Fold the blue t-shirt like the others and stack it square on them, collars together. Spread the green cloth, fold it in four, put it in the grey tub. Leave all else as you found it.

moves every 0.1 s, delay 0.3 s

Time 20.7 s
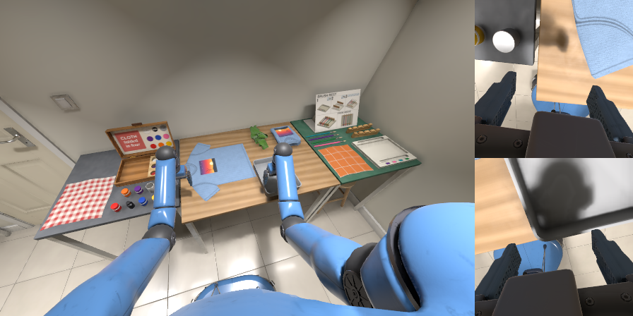C548 R548680374500600500599500517094e548643297 L424675365500600500598500517094e434637288

hold
B501499500
B504498500
B507496501
B511493502
B514490502
B518488502
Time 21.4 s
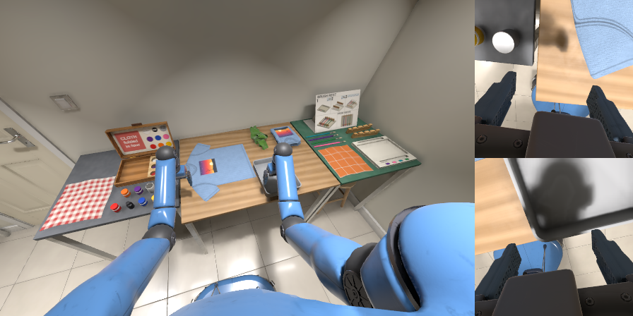C547 R548679374500600500598500517094e548644297 L424675365500600500598500517094e434637289

L501500501 B521487503
B523486503
B525484504
B528482504
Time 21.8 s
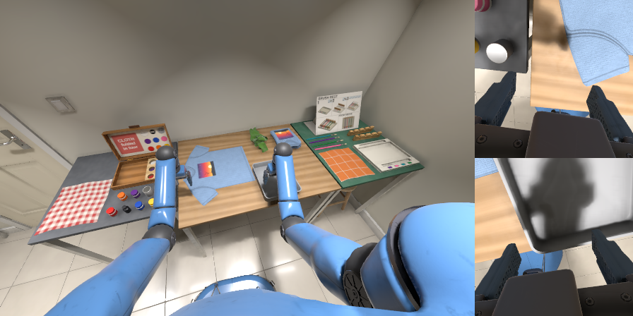C547 R548679374500600500598500517094e547644296 L424675365500600500598500517094e434637287

B530481504
B531480504
B533479504
B534479505
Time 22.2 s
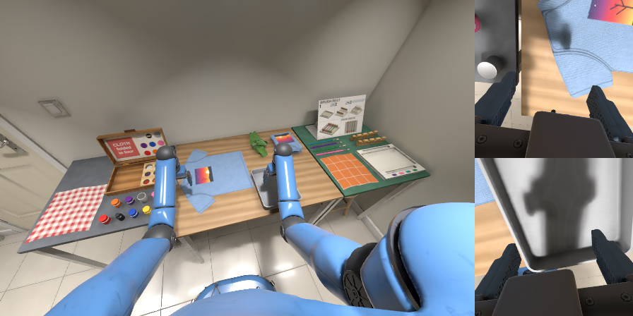C547 R548679374500600500598500517094e547644296 L424675365500600500598500517094e434637287

B534479505
B533479505
B533479504
R500499499 B533479504
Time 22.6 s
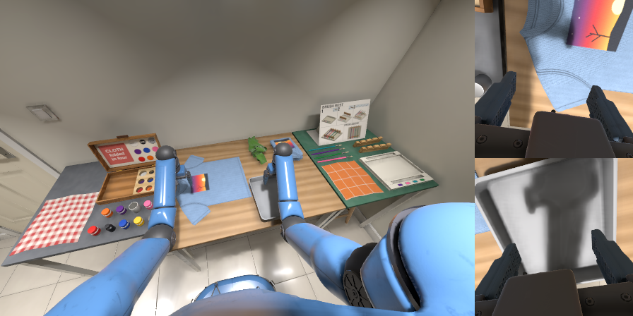C548 R548680374500600500599500517094e547643295 L424675365500600500598500517094e433637286

B532480504
B530481504
B528482504
B526483504
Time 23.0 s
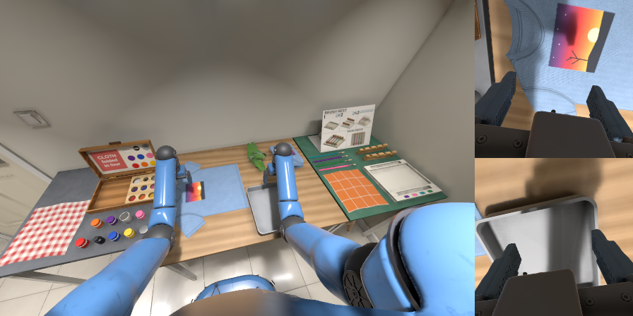C548 R548679374500600500598500517094e547643295 L424675365500600500598500517094e434637287

B524485504
B521487503
B518489502
B515490502
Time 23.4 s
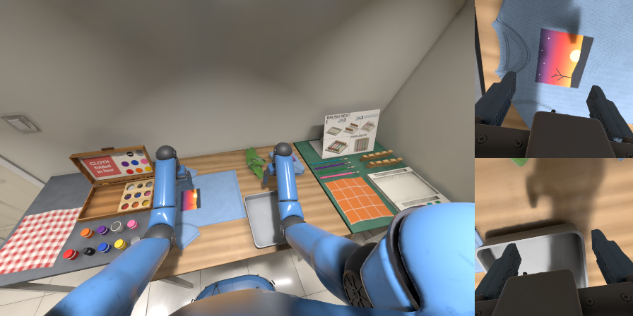C548 R548680374500600500598500517094e547643295 L424675365500600500598500517094e434637287

B512492502
B508495501
B504497500
hold
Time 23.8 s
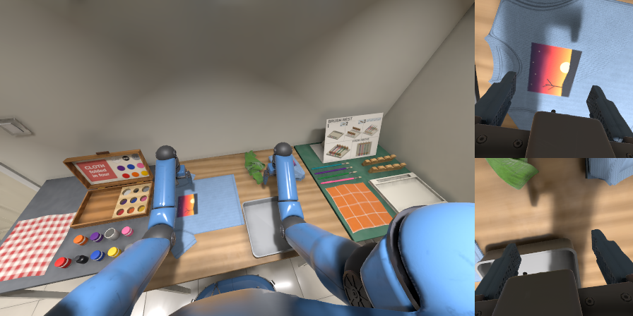C548 R548680374500600500598500517094e547643296 L424675365500600500598500517094e434637287

hold
hold
hold
hold
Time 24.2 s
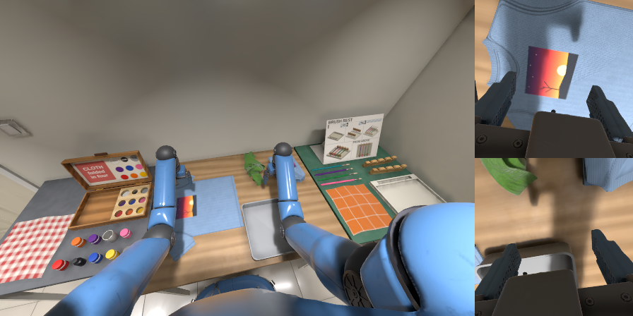C548 R548680374500600500598500517094e547643297 L424675365500600500598500517094e434637288

R498501501500502500497 L499501501500498500497
R495502501500504500494 L498502500500496500494
R491503501500507500500 L495503500500493500500
R487504502500510500493 L493505500500490500500
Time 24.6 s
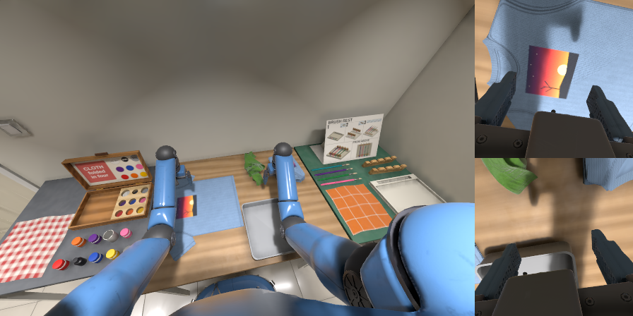C548 R548680374500600500599500517094e548643297 L424675365500600500598500518094e434637288

R483505503500513500500 L492507501500487500497
R481506503500515500500 L491508501500485500494
R481507503500516500500 L490508501500484500500
R481507504500515500495 L490508501500484500497
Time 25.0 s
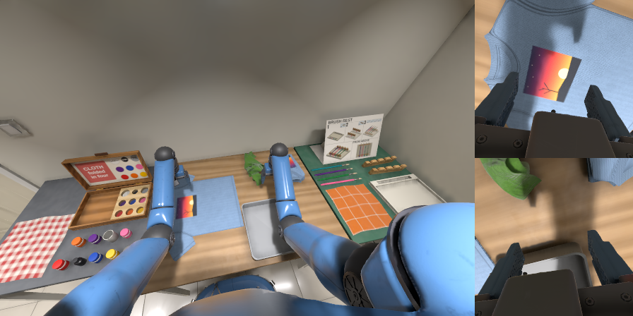C548 R543681375500600500600500504085e546643298 L422677365500600500595500530085e433637289

R481507504500515500500 L490508501500484500500
R481506504501516500497 L491508501500484500497
R481506503501516501500 L491508501501485500500
R481507503500515501497 L490508501501485500497
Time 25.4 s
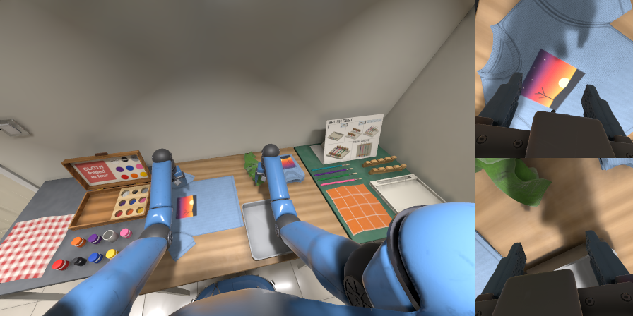C548 R534685377500600500598500480080e543642299 L417681366500600500585500552079e432636289

R481507503500515500500 L490508501500484500500
R481506504500515500497 L491508502500484500497
R481506504500515500500 L491509501500485500500
R481507504500516500497 L490509501500485500497
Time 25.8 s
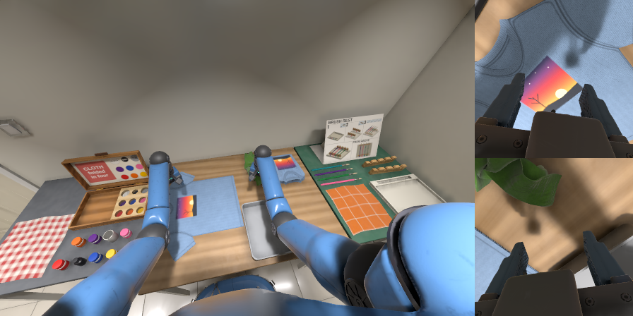C548 R526688378500600500590500457074e540641300 L413685366500600500570500571073e430636289

R481507503500515500500 L490508501500485500500
R481506503501515500497 L491508501500484501500
R481507503501516501500 L491507501500484501500
R481507504500515501497 L490507501500485500495
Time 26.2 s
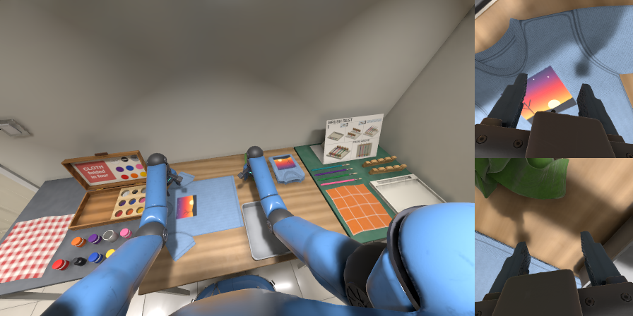C548 R517691380500600500578499437068e536639302 L409689367501600500551500586067e428635290

R480506504500515500500 L490508501500485500500
R481506503500516500497 L490509501501484500497
R481507503500515500500 L491509501501484500500
R481507503500515500497 L491508501500485500497
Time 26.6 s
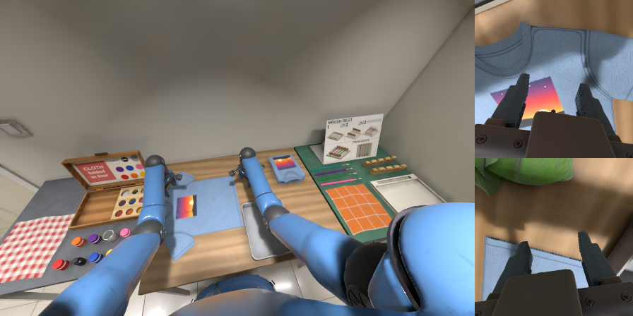C548 R509694382500600500561500421062e532637305 L404693368500600500529500596062e426634291

R481506503500515500500 L490507501500485500500
R481506504501515501497 L490507501500485500497
R483506504501514501500 L492507501500486500500
R486505502500512500497 L493506501500488500497
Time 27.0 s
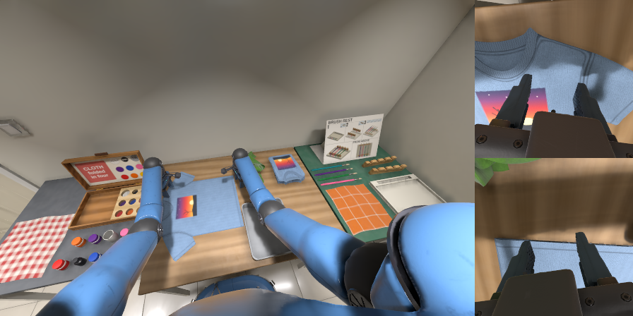C548 R500697383500600500540500408056e528634308 L400697368500600500505500600056e424632292

R490503502500508500500 L495504500500492500500
R494502501500505500500 L497502500500495500500
R497500500 L499501500
hold
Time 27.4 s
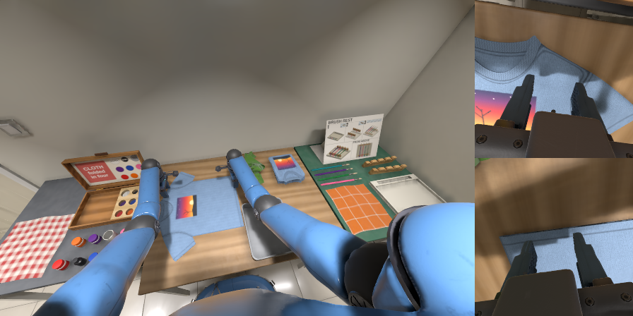C548 R493700385500600500521500402050e524630311 L397700369500600500485500599050e422630294

hold
hold
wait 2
R500502500 L499502499
R500505500 L498504499
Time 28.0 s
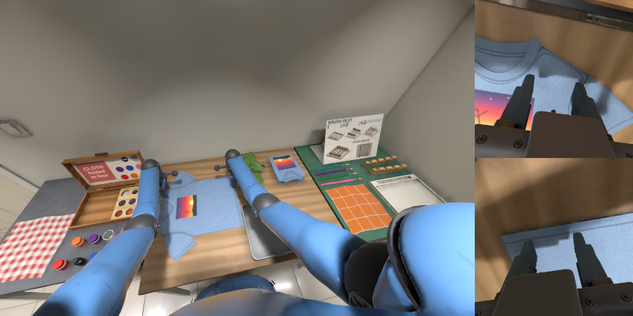C548 R492700385500600500518500402050e523628312 L396700369500600500482500598050e421629294

R499505501 L498505500
R499505501 L498504500
R500505500 L498504500
R500505500 L498505500
R500505500 L499505500501500501500
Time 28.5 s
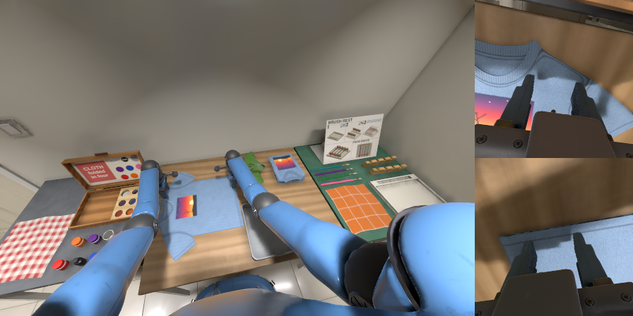C548 R492702385500600500518500402050e522628313 L396702369500600500482500598050e421629295

R499505500 L499505500
R499505500 L500505500500500500500
R500505500 L500505500
R500505500 L500505500
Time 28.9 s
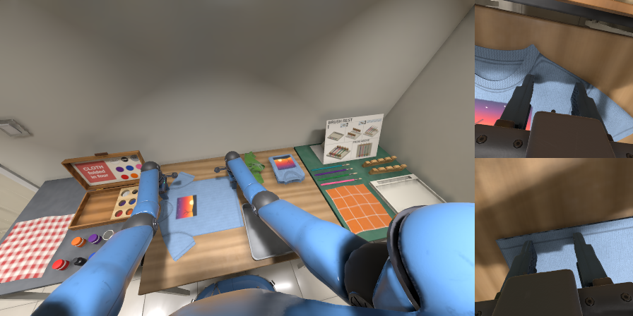C548 R492704385500600500518500402050e522627314 L395704369500600500482500598050e421629295

R500505500 L500505499
R500505499 L500505499
R500505500 L500505500
R500505500 L500505500
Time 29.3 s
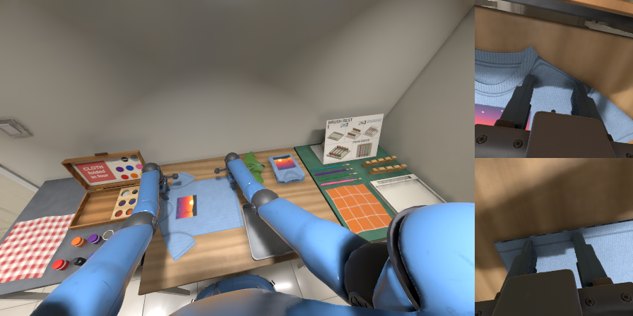C548 R492707385500600500518500402050e521625315 L395707369500600500482500598050e420628296

R500505500 L500505500
R500500500 L500500500
hold
R500501500
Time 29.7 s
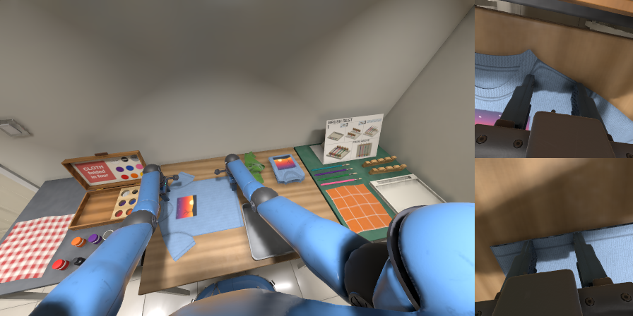C548 R491709386500600500518500402050e521624316 L395709369500600500482500598050e420627297

hold
hold
hold
hold
